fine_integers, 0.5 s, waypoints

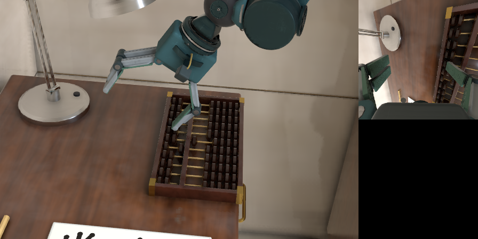R 669 401 77, 38 39 -84, -59 -59 -54, 164. Camera -204 1047 830, 61 -53 -59, -64 -77 4
66852,40134,7745,-23953,9890,-2814,16387

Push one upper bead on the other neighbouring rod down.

65522,38774,6990,-23949,9929,-2944,16320
